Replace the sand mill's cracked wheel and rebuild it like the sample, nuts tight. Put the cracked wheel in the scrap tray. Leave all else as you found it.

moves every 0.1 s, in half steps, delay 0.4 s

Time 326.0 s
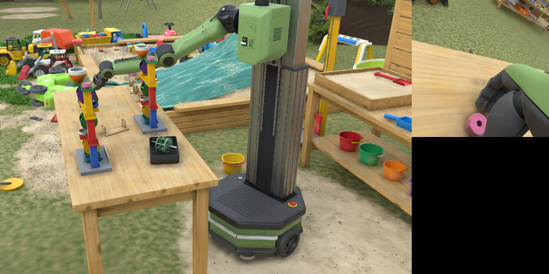C525 R361693746500600500404500528045t515517625i521577625m504577625r487578622e456630756

Ri500489500m500488500r500488500
Rt500512499i500489500m500488500r500488500
Rt500505499i500496500m500495500r500494500
Rt500503499i499500500m500499499
Rt501509498i499498499m500499499
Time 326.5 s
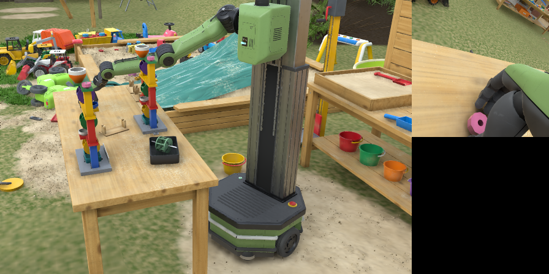C525 R361693746500600500404500528030t515525625i522570625m504570625r487570622e456630756

Rt501514496i499495498m500497498
Rt501515496i500493498m500496498
Ri500492498m500494498r500498500
hold
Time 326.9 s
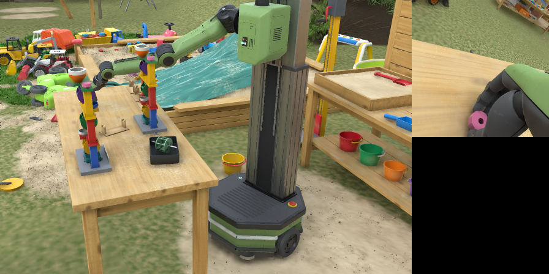C525 R361693746500600500404500528023t515527625i521566625m504566626r487562622e456630756

Rt500509498i500494499m501495499
hold
hold
R500496500
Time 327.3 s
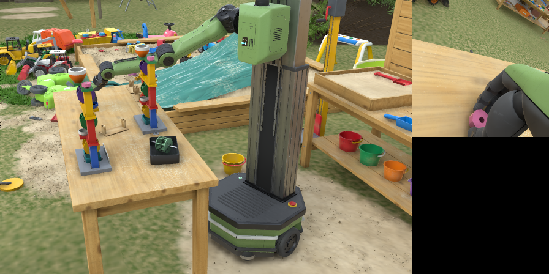C525 R361693746500600500404500528021t515530624i521566625m503566625r487560622e456630756

R500488500e502490500
R500478500e500478500
R502468500e500466500
R502460500e500460500
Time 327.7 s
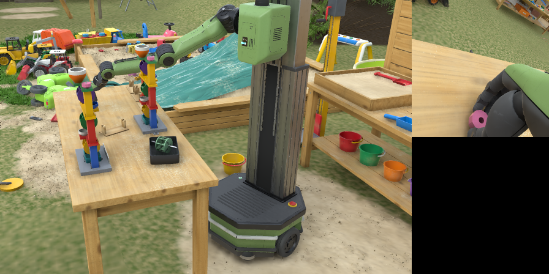C525 R361693746500600500404500528022t515529625i522565625m504566626r487560622e456630757

R500452500e502458500
R500448500e502460502
R502446500e501460504
R502448500e502456502
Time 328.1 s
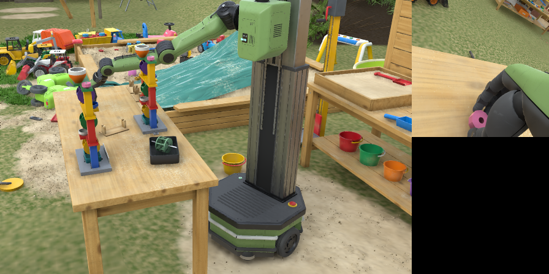C525 R361688746500600500404500528022t515529625i522565625m504566626r487560622e456626757

R500452500e500454500
R500456500e500454500
R500456500e500456500
R502456500e500456500
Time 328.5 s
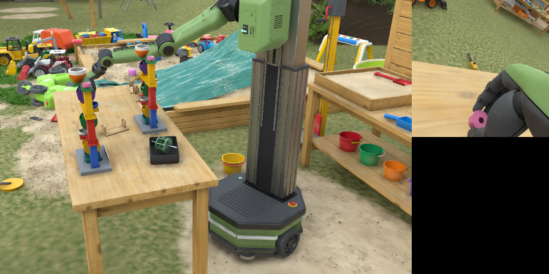C525 R361676746500600500404500528022t515529625i522565625m504566626r487560622e456615757

R502454500e500456500
R502452500e500454500
R500452498e500454500
R500452500e500454500
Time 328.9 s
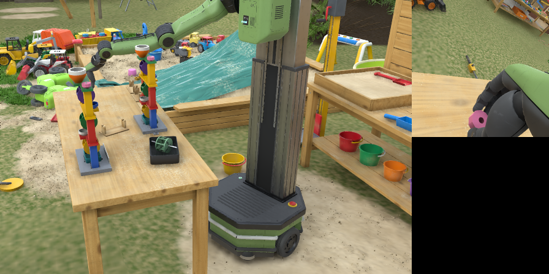C525 R361666746500600500404500528022t515529625i522565625m504566626r487560622e456605757

R500452500e500454500
R500452500e500454500
R502452500e500456500
R502454500e500456500
